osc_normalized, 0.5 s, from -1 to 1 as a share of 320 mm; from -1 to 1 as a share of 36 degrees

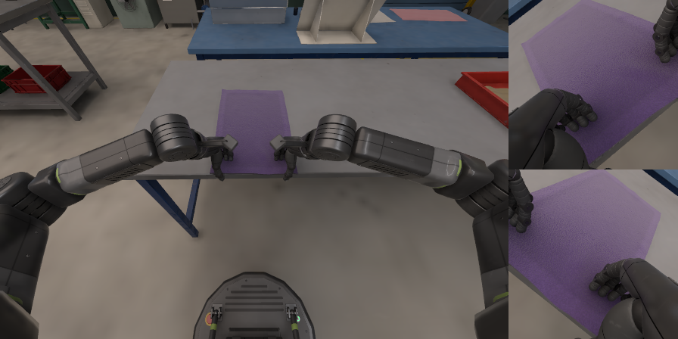R 474 -85 21, -10 16 -98, 98 19 -7, 64, tips 15 7 124, 22 86 125, 4 86 125, -12 87 122, -28 88 109. L 473 87 21, -11 -15 -98, -98 19 8, 63, tips 15 -8 124, 21 -86 125, 4 -86 125, -12 -87 122, -28 -89 109. Base. Head 0 46. Camera 147 0 464, 58 0 -81, 0 -100 0

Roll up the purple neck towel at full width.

[-0.067, 0.001, 0.001, 0.000, 0.000, 0.000, -0.33, 0.000, 0.000, 0.000, 0.000, 0.000, 0.000, 0.000, 0.000, 0.000, 0.000, 0.000, 0.000, 0.000, 0.000, 0.000, -0.068, 0.000, 0.001, 0.000, 0.000, 0.000, -0.31, 0.000, 0.000, 0.000, 0.000, 0.000, 0.000, 0.000, 0.000, 0.000, 0.000, 0.000, 0.000, 0.000, 0.000, 0.000, 0.000, 0.000, 0.000, 0.000, 0.000]
